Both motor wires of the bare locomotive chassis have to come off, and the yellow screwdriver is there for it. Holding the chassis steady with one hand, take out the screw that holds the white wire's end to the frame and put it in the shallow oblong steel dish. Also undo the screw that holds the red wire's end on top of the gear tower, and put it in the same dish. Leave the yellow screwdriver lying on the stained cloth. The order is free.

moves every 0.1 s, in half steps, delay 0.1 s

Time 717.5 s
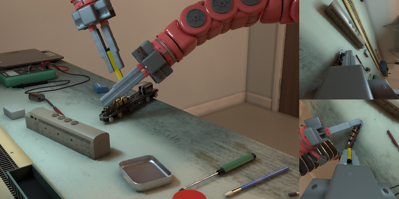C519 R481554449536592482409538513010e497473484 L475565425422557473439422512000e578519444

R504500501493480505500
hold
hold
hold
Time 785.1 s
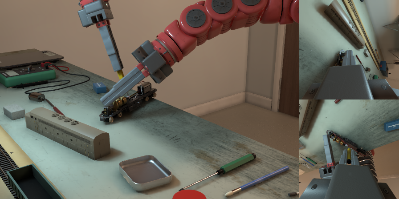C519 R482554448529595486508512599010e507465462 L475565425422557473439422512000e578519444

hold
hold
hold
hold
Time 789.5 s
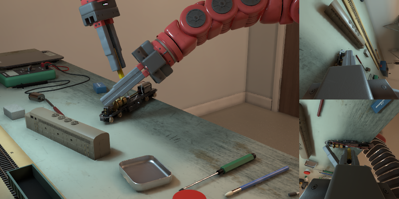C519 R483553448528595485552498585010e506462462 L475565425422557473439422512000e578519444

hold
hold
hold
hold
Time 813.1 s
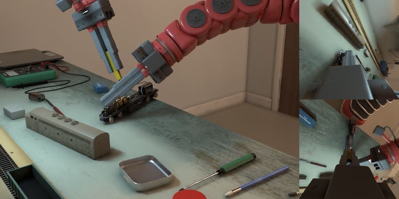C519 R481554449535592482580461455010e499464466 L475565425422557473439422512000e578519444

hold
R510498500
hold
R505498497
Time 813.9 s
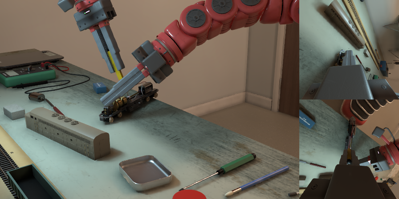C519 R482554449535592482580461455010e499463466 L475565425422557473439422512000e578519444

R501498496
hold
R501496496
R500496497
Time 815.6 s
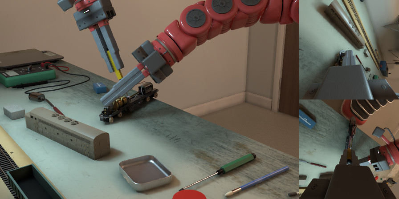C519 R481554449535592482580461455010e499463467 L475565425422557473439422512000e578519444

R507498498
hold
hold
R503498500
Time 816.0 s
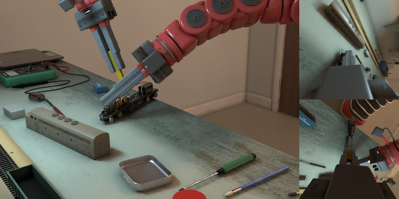C519 R482554449535592482580461455010e499463466 L475565425422557473439422512000e578519444

hold
hold
hold
hold
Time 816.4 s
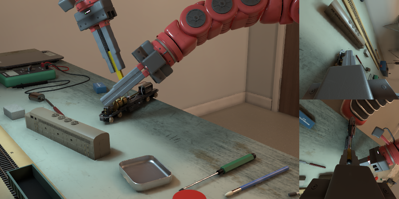C519 R482554449535592482580461455010e499463466 L475565425422557473439422512000e578519444

hold
hold
R501496498
hold
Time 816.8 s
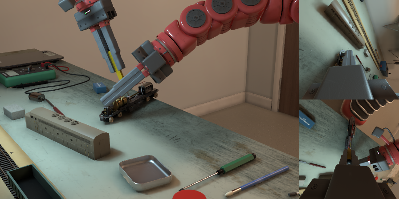C519 R482554449535592482580461455010e499463466 L475565425422557473439422512000e578519444

R502498497
R502498497
hold
hold
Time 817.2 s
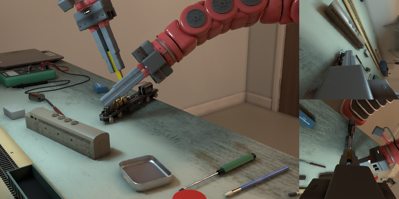C519 R482554449535592482580461455010e499463466 L475565425422557473439422512000e578519444

hold
hold
hold
hold
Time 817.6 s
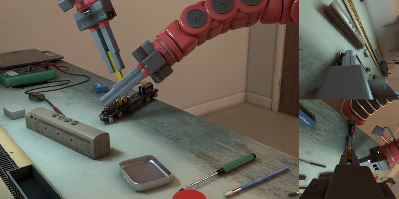C519 R482554449535592482580461455010e499463466 L475565425422557473439422512000e578519444

hold
hold
R501496498
hold
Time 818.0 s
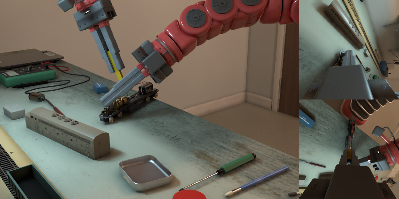C519 R482554449535592482580461455010e499463466 L475565425422557473439422512000e578519444

hold
hold
hold
R503498500
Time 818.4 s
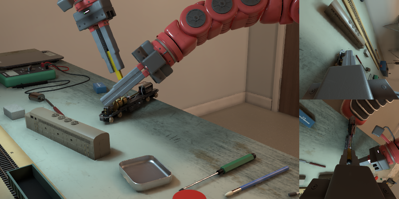C519 R482554448535592482580461455010e499463466 L475565425422557473439422512000e578519444

hold
hold
hold
R502498497
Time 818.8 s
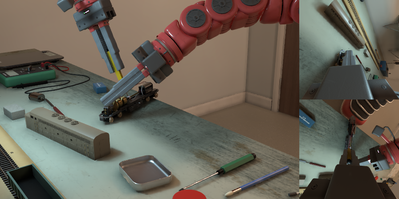C519 R482554448535592482580461455010e499463466 L475565425422557473439422512000e578519444

hold
hold
R501496498
hold
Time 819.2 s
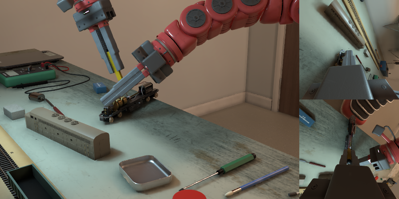C519 R481554448535592482580461455010e499464466 L475565425422557473439422512000e578519444

hold
hold
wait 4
R500498503
hold
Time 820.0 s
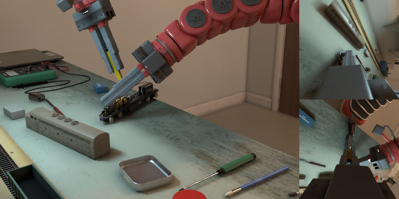C519 R481554448535592482580461455010e499464466 L475565425422557473439422512000e578519444

R499496504
R499496504
R501496506
hold
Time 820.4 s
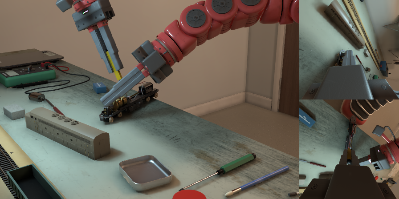C519 R481554449535592482580461455010e499464466 L475565425422557473439422512000e578519444

R502496501
hold
hold
R505498504
R508498506
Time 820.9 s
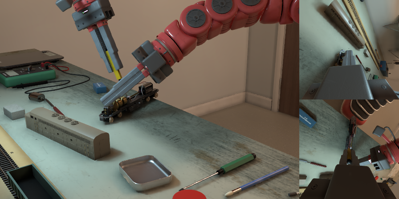C519 R481554449535592482580461455010e499464467 L475565425422557473439422512000e578519444

R512498504
hold
R510498497
R505498497
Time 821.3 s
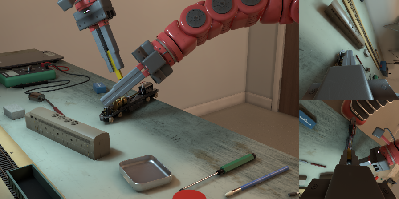C519 R482554450535592482580461455010e499463467 L475565425422557473439422512000e578519444

hold
R502498497
R502498497
R501498496
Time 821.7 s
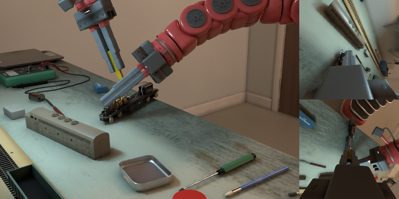C519 R482554449535592482580461455010e499463466 L475565425422557473439422512000e578519444

hold
R501498496
R500496497
R500496497
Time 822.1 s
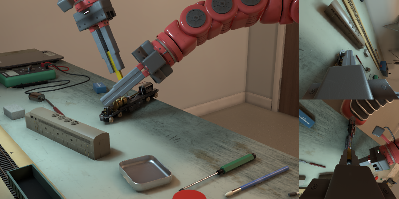C519 R482554449535592482580461455010e499464466 L475565425422557473439422512000e578519444

R498496499
hold
R499496504
R499496507
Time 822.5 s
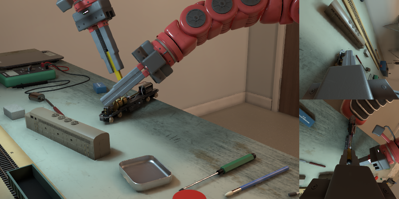C519 R481554448535592482580461455010e499464466 L475565425422557473439422512000e578519444

hold
hold
hold
hold
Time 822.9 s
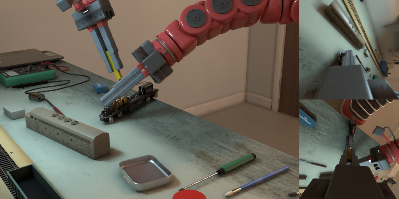C519 R481554449535592482580461455010e499464467 L475565425422557473439422512000e578519444

R506498502
R509498505
R510498503
R510498500e504508495
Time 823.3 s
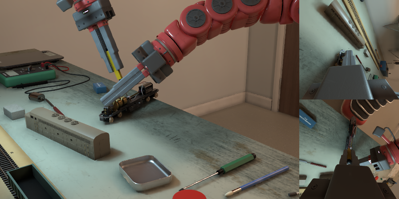C519 R481554449535592482580461455010e499464467 L475565425422557473439422512000e578519444

hold
R505498497
hold
R500496497
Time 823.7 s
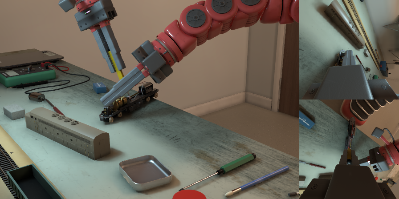C519 R482554449535592482580461455010e500464466 L475565425422557473439422512000e578519444

R500496497
R498496496
hold
R499498494
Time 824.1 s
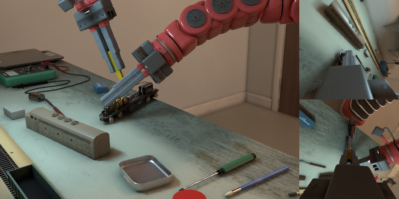C519 R482554449535592482580461455010e500464466 L475565425422557473439422512000e578519444

hold
R501498496
R500496497
R498496499
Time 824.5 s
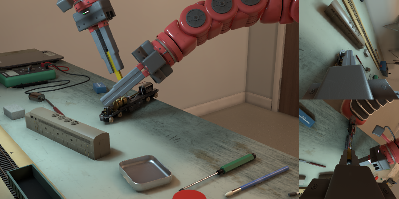C519 R481554448535592482580461455010e500465466 L475565425422557473439422512000e578519444

R499496504
R502496507
hold
hold
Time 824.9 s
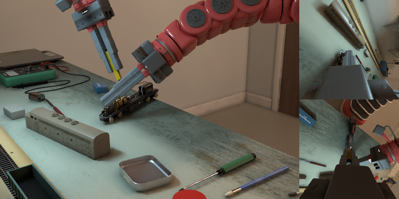C519 R481554449535592482580461455010e499465466 L475565425422557473439422512000e578519444

R502498501
hold
hold
hold
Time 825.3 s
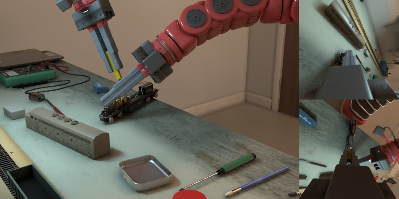C519 R481554449535592482580461455010e499465467 L475565425422557473439422512000e578519444

R508498503
R509498505
R510498503
R508496499
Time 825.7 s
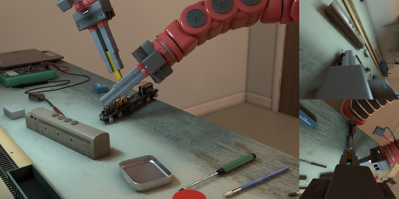C519 R481554449535592482580461455010e500465467 L475565425422557473439422512000e578519444

hold
R504496498
R501498498
R500498497
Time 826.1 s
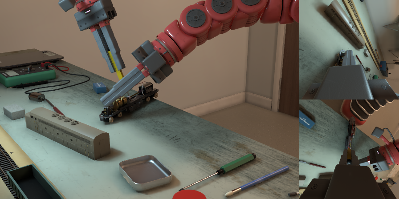C519 R482554449535592482580461455010e500464466 L475565425422557473439422512000e578519444

hold
R501496496
R501496496
R501496496
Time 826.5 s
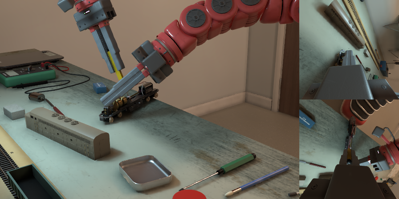C519 R482554449535592482580461455010e500464466 L475565425422557473439422512000e578519444

R501498496
R501498496
R500498497
R497496500
